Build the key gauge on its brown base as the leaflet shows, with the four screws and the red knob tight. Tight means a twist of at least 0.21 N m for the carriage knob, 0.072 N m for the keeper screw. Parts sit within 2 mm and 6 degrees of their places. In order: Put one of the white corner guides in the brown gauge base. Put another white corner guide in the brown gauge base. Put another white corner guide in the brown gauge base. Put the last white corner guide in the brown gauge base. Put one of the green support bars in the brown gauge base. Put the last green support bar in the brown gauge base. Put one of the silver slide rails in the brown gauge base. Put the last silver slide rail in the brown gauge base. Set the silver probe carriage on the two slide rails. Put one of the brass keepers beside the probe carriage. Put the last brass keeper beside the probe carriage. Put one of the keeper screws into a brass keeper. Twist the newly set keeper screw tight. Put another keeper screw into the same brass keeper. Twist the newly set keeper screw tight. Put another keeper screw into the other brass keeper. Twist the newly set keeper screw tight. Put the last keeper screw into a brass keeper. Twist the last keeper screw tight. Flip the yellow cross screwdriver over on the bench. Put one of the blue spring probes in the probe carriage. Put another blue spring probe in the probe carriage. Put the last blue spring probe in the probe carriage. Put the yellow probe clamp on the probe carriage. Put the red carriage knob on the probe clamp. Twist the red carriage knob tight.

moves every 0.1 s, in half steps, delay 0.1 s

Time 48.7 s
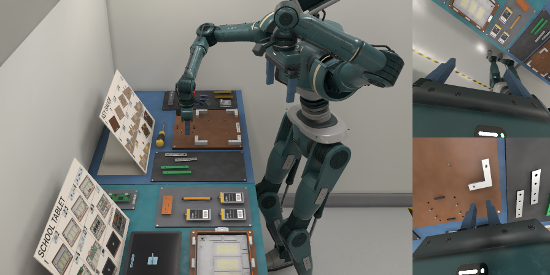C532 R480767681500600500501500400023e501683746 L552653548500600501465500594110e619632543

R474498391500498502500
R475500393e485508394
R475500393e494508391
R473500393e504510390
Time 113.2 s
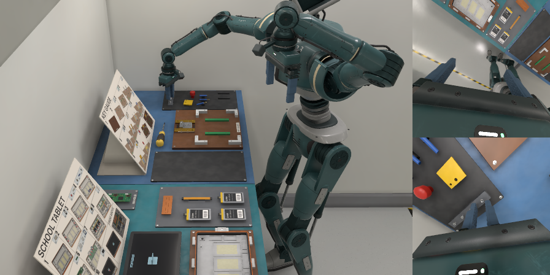C532 R456769769500600500449500414019e521678776 L552653548500600501465500594110e619632543

R498518496
R498524496
R500524496
R500516498
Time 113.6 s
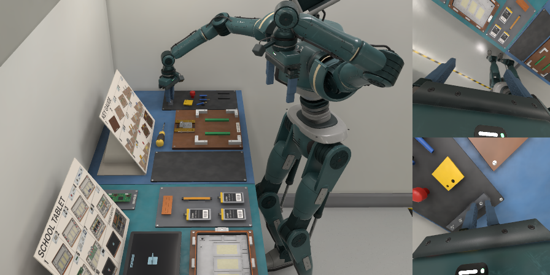C532 R456773768500600501449501414019e520679774 L552653548500600501465500594110e619632543

R500510500
R500504500
hold
hold
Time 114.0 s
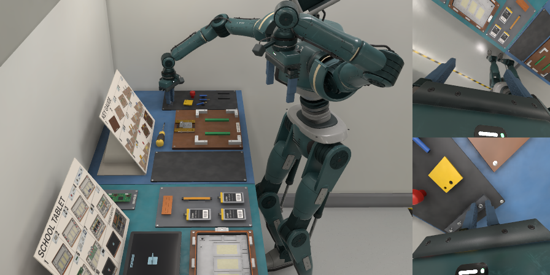C532 R456775768500600500449500414019e519681774 L552653548500600501465500594110e619632543

R500498500498500500481
hold
R500500502500500500500
hold
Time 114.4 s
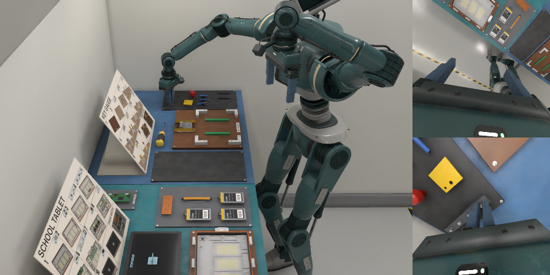C532 R456775768500600500449500414008e519681774 L552653548500600501465500594110e619632543

hold
hold
R500490500
R500476498
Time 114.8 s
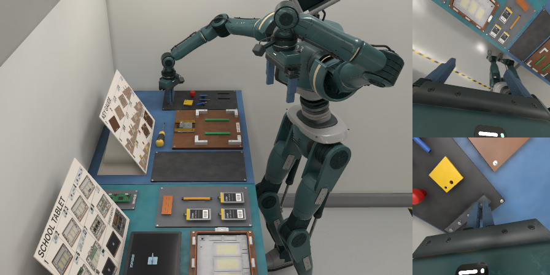C532 R456775768500600500449500414007e519681774 L552653548500600501465500594110e619632543

R501458494
R503448484500496500500
R512456457500472500500
R521478426500446500500
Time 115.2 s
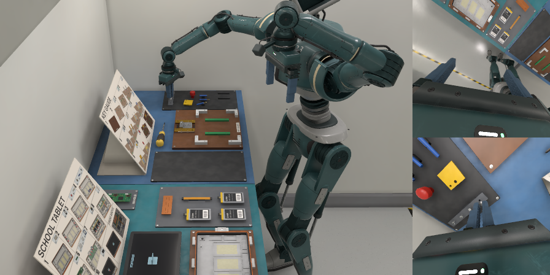C532 R456766766500600500451500413007e522677777 L552653548500600501465500594110e619632543

R526494408500432500500e494490497
R529498402498432498500
R529500400498434498500
R529500402500434500500
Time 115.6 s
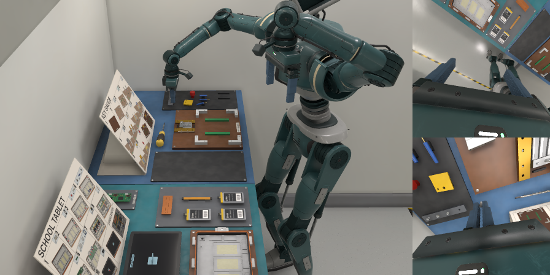C532 R462764746500600500498500400007e522675777 L552653548500600501465500594110e619632543

R529500400500432500500
R526502408498436500500
R520512432498452500500
R514520455500470500500e482504480
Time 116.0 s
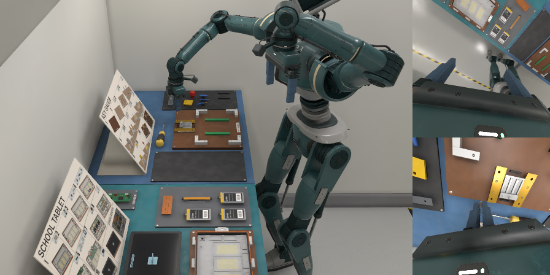C532 R468764726500600500544500410007e518676773 L552653548500600501465500594110e619632543

R508522479e485502485
R501514492
R500508500498500500500
hold
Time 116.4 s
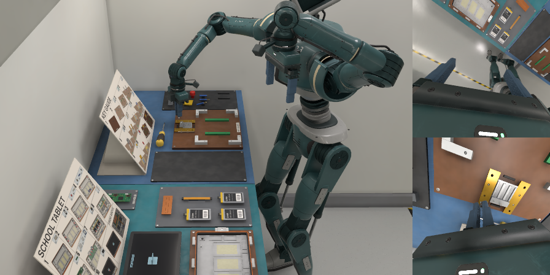C532 R469768722500600500551500414007e515677770 L552653548500600501465500594110e619632543

R500502502500500500500
hold
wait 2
R496502498
R492504495
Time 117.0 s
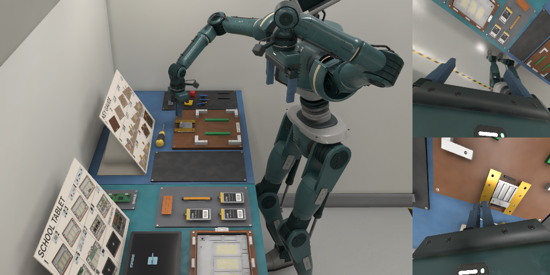C532 R469768723500600500552500414007e515677770 L552653548500600501465500594110e619632543

R492506495
R494508497
R496510500
R500508500
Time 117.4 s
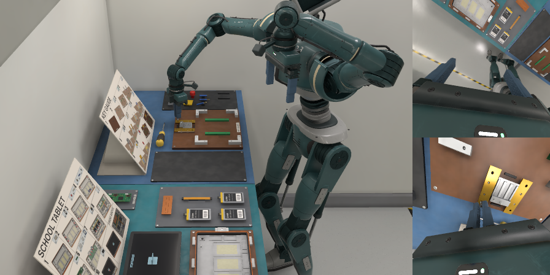C532 R468770722500600500552500414007e514678768 L552653548500600501465500594110e619632543

hold
hold
R500504498
R498502498
R498500500
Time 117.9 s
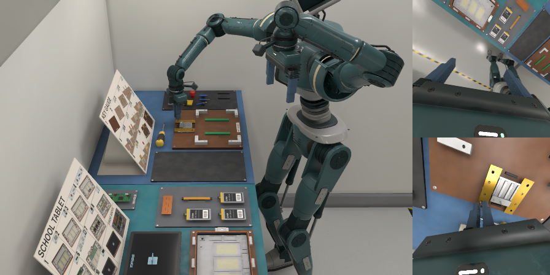C532 R467770722500600500551500414007e513678768 L553653548500600501465500594110e619632543

R498502502
R502502504
hold
R504502502
